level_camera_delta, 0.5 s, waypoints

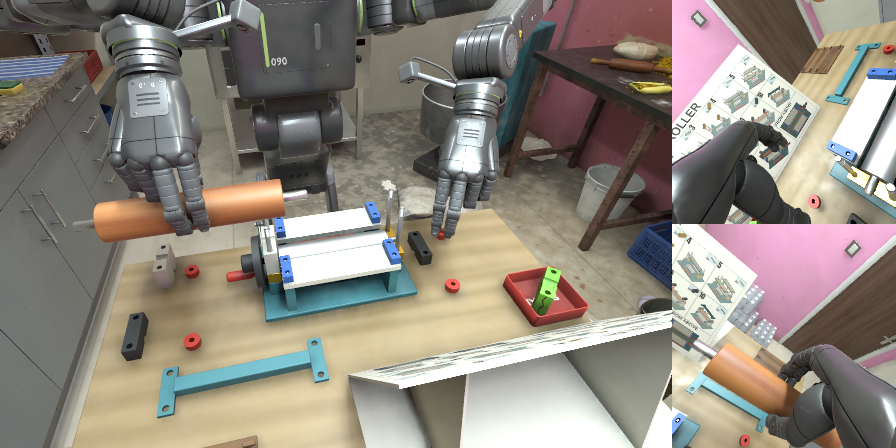R -160 253 332, 0 100 0, 21 0 -98, 38, tips 15 20 124, 23 72 125, 6 72 126, -10 43 55, -22 42 50. L 163 354 456, 0 100 0, 28 0 96, 86, tips 15 4 124, 24 -97 126, 6 -97 125, -10 -40 66, -21 -39 60. Base. Camera 1429, -1 64 76, 100 1 0

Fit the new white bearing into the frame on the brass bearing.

R499499500500500500485t502525493i499488497m499486495r500499500l501500501 L320463534500473500500t500500500i500501500m500500500r500500500l501500499
